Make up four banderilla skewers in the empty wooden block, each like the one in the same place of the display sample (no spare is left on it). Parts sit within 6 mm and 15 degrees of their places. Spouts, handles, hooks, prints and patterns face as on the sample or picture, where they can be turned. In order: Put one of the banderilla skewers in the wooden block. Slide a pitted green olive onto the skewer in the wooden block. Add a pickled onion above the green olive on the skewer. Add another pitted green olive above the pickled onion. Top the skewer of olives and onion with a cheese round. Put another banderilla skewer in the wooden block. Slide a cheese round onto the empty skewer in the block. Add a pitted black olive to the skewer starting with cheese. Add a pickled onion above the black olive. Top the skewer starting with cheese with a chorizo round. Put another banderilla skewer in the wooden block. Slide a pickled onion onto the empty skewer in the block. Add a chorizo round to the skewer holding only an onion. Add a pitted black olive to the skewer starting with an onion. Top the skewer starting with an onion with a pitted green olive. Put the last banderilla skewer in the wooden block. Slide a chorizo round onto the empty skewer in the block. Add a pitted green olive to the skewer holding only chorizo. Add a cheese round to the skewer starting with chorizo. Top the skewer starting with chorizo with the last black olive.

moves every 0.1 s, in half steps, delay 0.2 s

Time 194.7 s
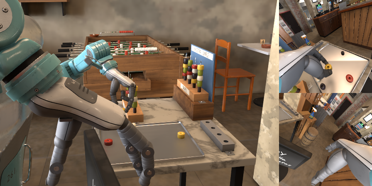C518 R487554329500600500600500510096t515488623i521606624m504606625e430553283 L486581474494593463401500516008t515470624i516439625m506456564e422570546

L501446592500490500500
L500450594502490500500
L502456597502490500500
L503464601500492500500t502486496
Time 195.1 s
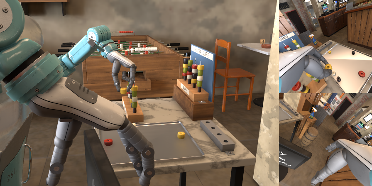C518 R487554329500600500600500510096t515488623i521606624m504606625e430553283 L486570493496593463400500510008t515470624i516439625m506455563e414567548

L503472603500492500500
L502478605502490500500e481490504
L502486607502490500500
L501490609500490500500
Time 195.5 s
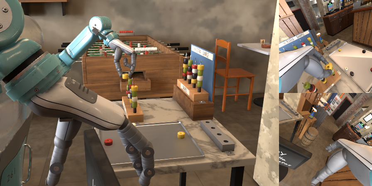C518 R487554329500600500600500510096t515488623i521606624m504606625e430553283 L487564515499593462400500504008t515470624i516439625m506455563e410566549

L501492609500490500500
L504492607502490500500
L504492605502490500500
L502498597502492500500
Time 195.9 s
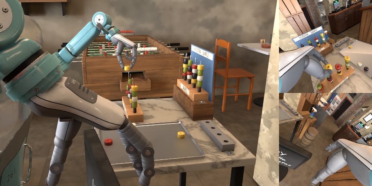C518 R487554329500600500600500510096t515488623i521606624m504606625e430553283 L488561537501592462400500497008t515470624i516439625m506455563e410565548

L501506580
L502510556502496500500t503485496
L502510527
hold
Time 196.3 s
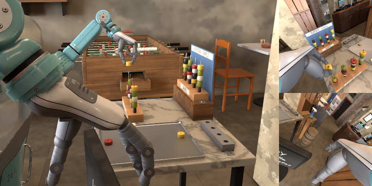C518 R487554329500600500600500510096t515488623i521606624m504606625e430553283 L488562554502592462400500493008t515470624i516439625m506455563e415564548

hold
hold
hold
L499508487
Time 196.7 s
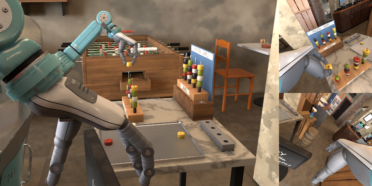C518 R487554329500600500600500510096t515488623i521606624m504606625e430553283 L489563555503593463400500492008t516470624i516439625m506455563e415564548

L497514477
L496516481
L500516492
L500518498
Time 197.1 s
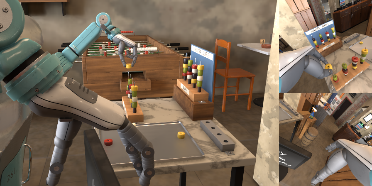C518 R487554329500600500600500510096t515488623i521606624m504606625e430553283 L488565552503593463400500492008t516470624i516439625m506455563e411565548

L500518498
L500520500
L500526500
L500542502
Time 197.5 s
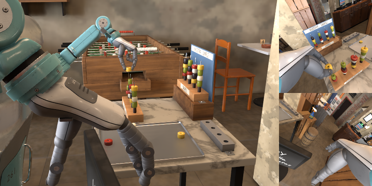C518 R487553329500600500600500510096t515488623i521606624m504606625e430553283 L488569552503593463400500492008t517470624i516439625m506455563e409566549

L500558502
L500564500
L500560500
L500548500t499486495
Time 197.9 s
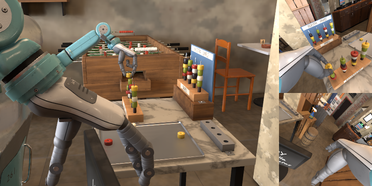C518 R487554329500600500600500510096t515488623i521606624m504606625e430553283 L488578552503593463400500492008t517470624i516439625m506455563e403568549

L502536502
hold
L500512500
hold
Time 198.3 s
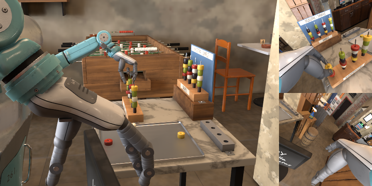C518 R487554329500600500600500510096t515488623i521606624m504606625e430553283 L488584552503593463400500492008t516470624i516439625m506455563e400568549

hold
hold
L502504500t500493498i500507498
L502500500t501500500i500501500
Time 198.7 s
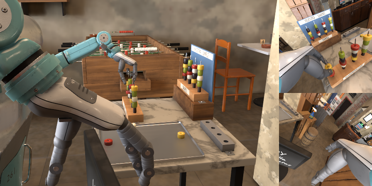C518 R487554329500600500600500510096t515488623i521606624m504606625e430553283 L488584552503593463400500492008t516470624i516439625m506455563e400568550

Lt500501500i500499500
L500500500t500501500i500498500
L500498500t500501500i500498500
L500492500t500502500i500498500
L501474496t499509500i500490500m500500502
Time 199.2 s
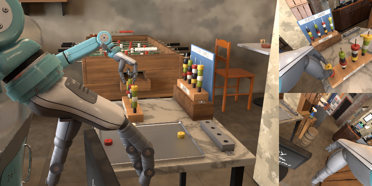C518 R487554329500600500600500510096t515488623i521606624m504606625e430553283 L488584552503593463400500492012t516472624i516436626m506455563e400568549

L501454486m500501507
L504438460t499506500m500502508
L510432435500498500500i499498499m500501507
L512432417m500500504
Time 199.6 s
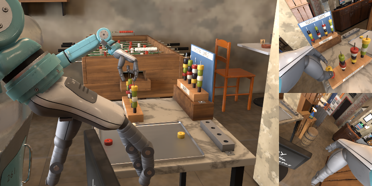C518 R487553329500600500600500510096t515488623i521606624m504606625e430553283 L489576548503593463400500492024t515480624i516426626m506457569e404568549

L513436409500498500500i499500500m500499503e531488498
L513450401e534486495
L515468393500498500500
L515494391498498500500
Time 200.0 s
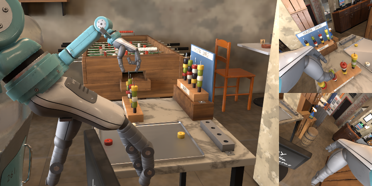C518 R487554329500600500600500510096t515488623i521606624m504606625e430553283 L491564532503593463400500491025t515481624i515426625m506457574e411565548

L515512391498498500500
L515530393498498500500
L514542395
L514548397500498500500
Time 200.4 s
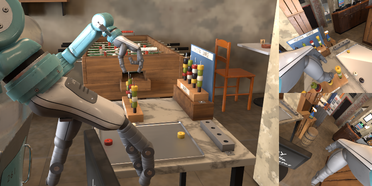C518 R487553329500600500600500510096t515488623i521606624m504606625e430553283 L494564507504593463401500489025t515481624i515426625m506456574e417566547

L513548399500498500500
L513548399498498500500
L514548397498498500500e556506479
L514548397
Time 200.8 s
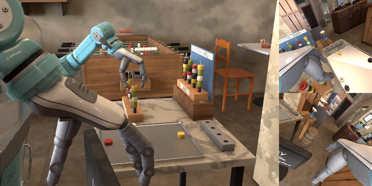C518 R487553329500600500600500510096t515488623i521606624m504606625e430553283 L496573488505593463401500487025t515481624i515426626m506456574e426568545

L514548397500498500500
L513548399500496500500
L513548399
L513548399
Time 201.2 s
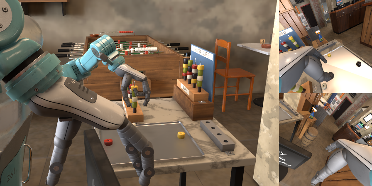C518 R487554329500600500600500510096t515488623i521606624m504606625e430553283 L499583466505593463401500486025t515481624i515426626m506456574e440570537

L513550401498498500500e570514439
L512548417
L509542439
L505530466
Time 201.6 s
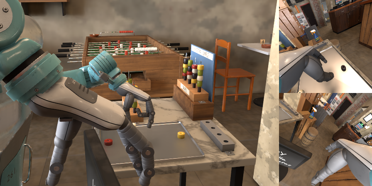C518 R487554329500600500600500510096t515488623i521606624m504606625e430553283 L501593445506593463401500484025t515481624i515426626m506456574e455573525

L503516486
hold
hold
hold
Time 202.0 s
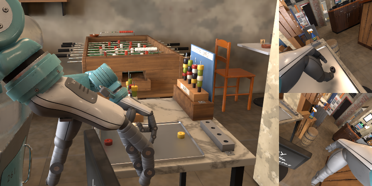C518 R487553329500600500600500510096t515488623i521606624m504606625e430553283 L502598439506593463401500484025t515481624i515426626m506456574e458576521

L501508494t500496501i500506500
L501518488
L501526486t500496500i500506500
L502526488t500495500i500506500
L502524492t500495500i500506500
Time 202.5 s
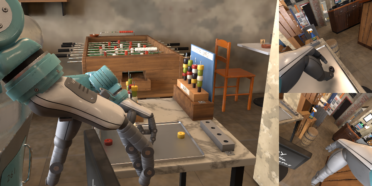C518 R487554329500600500600500510096t515488623i521606624m504606625e430553283 L502601437506593463401500484019t515478625i515430626m506456574e458577520

L500518498t500495500i500506500
L500508500t500495500i501506500
Lt500495500i501506500
Lt500495500i501506500
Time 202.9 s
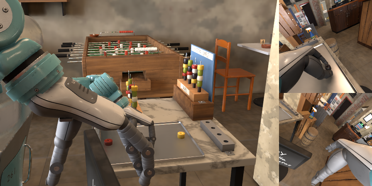C518 R487554329500600500600500510096t515488623i521606624m504606625e430553283 L502605436506593463401500484010t515472625i515437626m506456574e459580520

Lt500496499i500505499
Lt500492497i501509496m500500498
L500502500t501487495i502513494m500500497
Lt501486496i502512495m500500497
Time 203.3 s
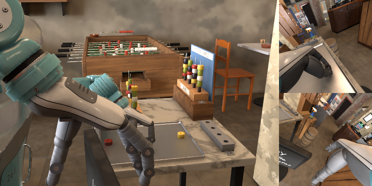C518 R487554329500600500600500510096t515488623i521606624m504606625e430553283 L503605436506593463401500484007t515470625i516441626m506456574e459580520

Lt501486496i502512496m500500497
Lm500500497
Lm500500497
hold
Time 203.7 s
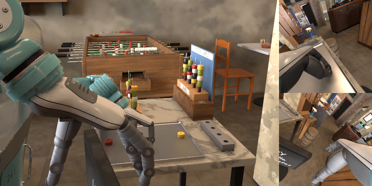C518 R487554329500600500600500510096t515488623i521606624m504606625e430553283 L503605436506593463401500484005t516469624i516442625m506456570e459580520

L499488504m500500497
L498466508
L490448529
L480442557m500500497
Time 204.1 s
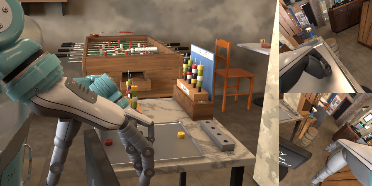C518 R487554329500600500600500510096t515488623i521606624m504606625e430553283 L502602437506593463401500484006t516469624i516442625m506456567e458578520

L470442584e442466561
L466446595e423468572
L465448597
L467450597
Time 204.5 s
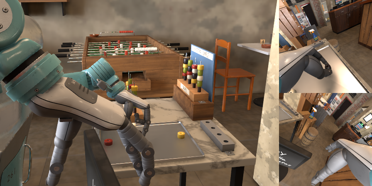C518 R487554329500600500600500510096t515488623i521606624m504606625e430553283 L497591452506593463401500484006t516469624i516442625m506456564e448572532

L467450597
L467450599
L467450599
L469452600
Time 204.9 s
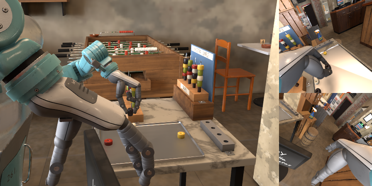C518 R487554329500600500600500510096t515488623i521606624m504606625e430553283 L491581470506593463401500484006t516469624i516442625m506456564e429568543

L474456603
L480462606
L487468610
L497472612
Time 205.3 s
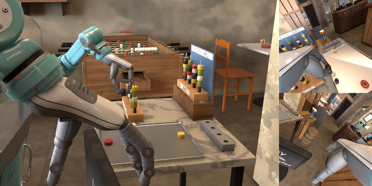C518 R487554329500600500600500510096t515488623i521606624m504606625e430553283 L485572491506592462401500484006t516469624i516442625m506456564e411567549

L503476613
L507482612
L509484612
L509484612
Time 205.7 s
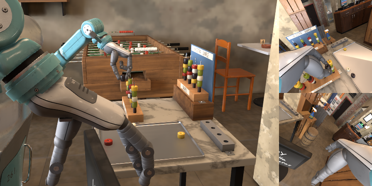C518 R487554329500600500600500510096t515488623i521606624m504606625e430553283 L485566515506592462401500484006t516469624i516442625m506456564e403566549

L508484614
L508484614e529494500
L509490604e531490496
L508500588
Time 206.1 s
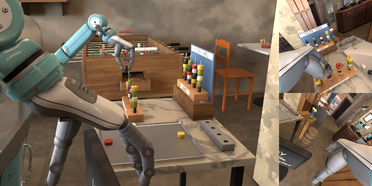C518 R487554329500600500600500510096t515488623i521606624m504606625e430553283 L487563538506592462401500484006t516469624i516442625m506456564e407566549

L506506560
L504506529
L502504509
L502502500502498500500
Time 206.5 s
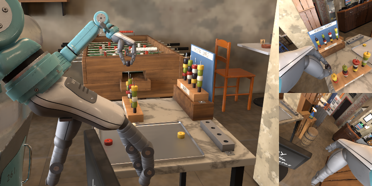C518 R487554329500600500600500510096t515488623i521606624m504606625e430553283 L488563555506592462401500484006t516469624i516442625m506456564e412565548

L500502500502498500500
hold
L500500500
L500500498
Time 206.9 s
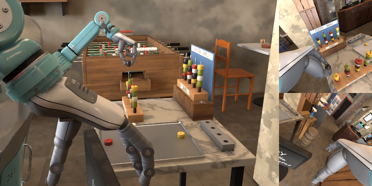C518 R487554329500600500600500510096t515488623i521606624m504606625e430553283 L488563555506593463401500484006t516469624i516442625m506456564e411565548

L501506488
L501512478
L500514482
L500516492
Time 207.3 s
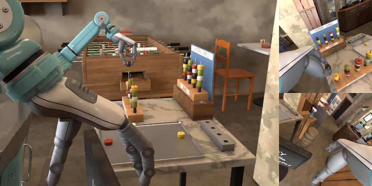C518 R487554329500600500600500510096t515488623i521606624m504606625e430553283 L488564553506593463401500484006t516469624i516442625m506456564e410565549

L500518498
L500520498
L500524500
L500532500
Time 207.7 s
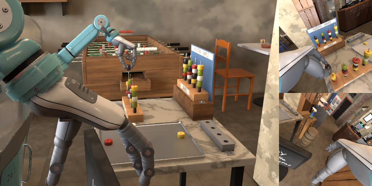C518 R487554329500600500600500510096t515488623i521606624m504606625e430553283 L488567551506593463401500484006t516469624i516442625m506456564e407566549

L500544500
L500554500
L500548500
L500534502
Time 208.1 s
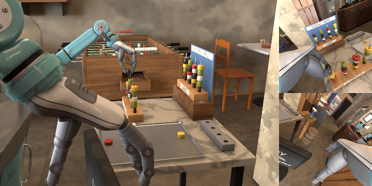C518 R487554329500600500600500510096t515488623i521606624m504606625e430553283 L488574551506593463401500484005t516469624i516442625m506456564e401567549

L500518500
hold
hold
hold
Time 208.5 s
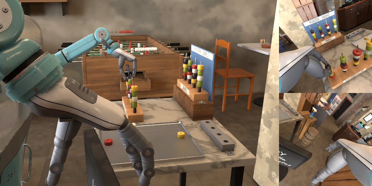C518 R487554329500600500600500510096t515488623i521606624m504606625e430553283 L488580551506593463401500484005t516469624i516442625m506456564e399567549

L502502502t500494498i501506498
Lt499500500i500501500
L502500500t500501500i500499500
L500500500t500501500i500498500
L500498500t500501500i500498500
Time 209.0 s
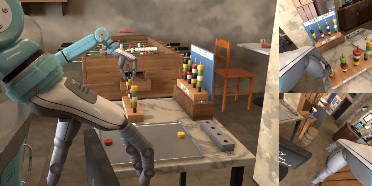C518 R487554329500600500600500510096t515488623i521606624m504606625e430553283 L488580551506593463401500484008t516471624i516440625m506456564e400567549

L500492500t500502500i499497500
L498474502t500509500i499489500m500500502
L494456509t500514500i500485500m500503504
L482440527t500517500i500482500m500501507
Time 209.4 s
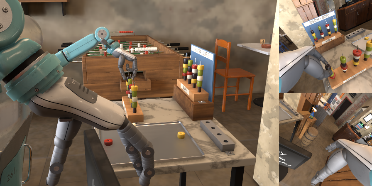C518 R487554329500600500600500510096t515488623i521606624m504606625e430553283 L488577552506593463401500484014t516474624i515435625m506456564e401567549

L468430546t500517500i500483500m500500506
L457426558i500487500m500499506
L454430562t500506500
L458440554
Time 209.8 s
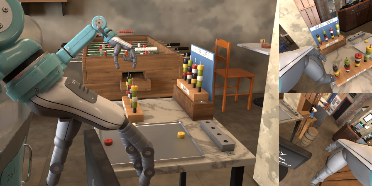C518 R487553329500600500600500510096t515488623i521606624m504606625e430553283 L483564560506593463401500483044t515494624i515413626m506457572e408565549

L466452544
L480470526
L492486510
hold
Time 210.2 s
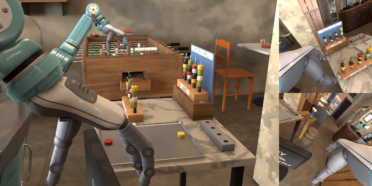C518 R487554329500600500600500510096t515488623i521606624m504606625e430553283 L475553569506593463401500484047t515496624i515411626m506457574e415559547

L500500502
hold
hold
hold
